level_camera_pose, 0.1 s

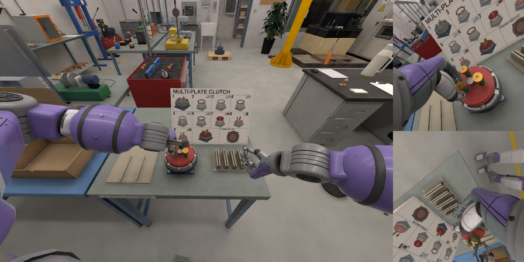R 186 417 293, -38 32 87, -3 93 -36, 14, tips 14 23 124, 24 50 125, 7 52 125, -10 43 56. L -102 455 344, 1 100 0, 6 0 -100, 28, tips 15 -25 125, 24 -68 125, 7 -68 125, -10 -40 66. Base. Head 14 45. Camera 1438, 0 70 71, 100 0 0
R546604323462532587497593464014t500500500i500500500m500500500r500500500 L474614336501600500506500400028t500500500i500500500m500500500r500500500 B500500500 E500500

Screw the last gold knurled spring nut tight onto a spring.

R546604323462533587497593464014i500500501 L475614336500600500554500416028i500501500m500501500
